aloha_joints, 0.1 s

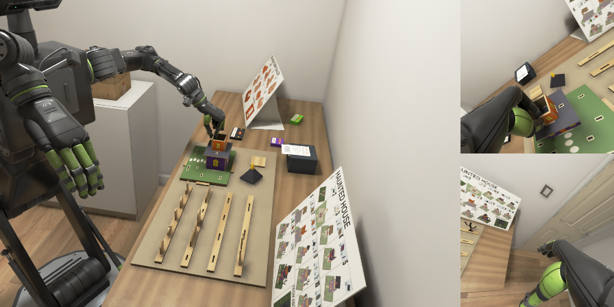R joints 101 45 -65 95 -107 97 -136, 534 -227 428, 0 0 -100, 100 0 0, 96, tips 15 -12 123, 21 106 124, 4 106 125, -13 107 122, -28 104 102. L joints 117 114 -127 128 43 -62 56, 335 488 139, 3 1 -100, -87 -50 -4, 0, tips 15 -37 125, 17 -52 126, 7 -44 69, -10 -41 61, -21 -40 55. Torso joints 454. Base. Camera 1039 -524 806, -45 73 -52, 83 56 7
[2.037, 1.983, -2.210, 2.226, 0.750, -1.084, 0.982, 0.00, 0.015, -0.037, 0.125, 0.017, -0.052, 0.126, 0.007, -0.044, 0.069, -0.010, -0.041, 0.061, -0.021, -0.040, 0.055, 1.768, 0.794, -1.139, 1.653, -1.871, 1.693, -2.369, 1.00, 0.015, -0.012, 0.123, 0.021, 0.106, 0.124, 0.004, 0.106, 0.125, -0.013, 0.107, 0.122, -0.028, 0.104, 0.102, 0.454, 0.000, 0.000, 0.000]

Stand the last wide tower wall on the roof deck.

[2.037, 1.980, -2.215, 2.225, 0.745, -1.080, 0.988, 0.00, 0.016, -0.043, 0.123, 0.018, -0.046, 0.124, 0.007, -0.044, 0.069, -0.010, -0.041, 0.061, -0.021, -0.040, 0.055, 1.768, 0.794, -1.139, 1.652, -1.871, 1.693, -2.369, 1.00, 0.015, -0.012, 0.123, 0.021, 0.106, 0.124, 0.004, 0.106, 0.125, -0.013, 0.107, 0.122, -0.028, 0.104, 0.102, 0.454, 0.000, 0.000, 0.000]
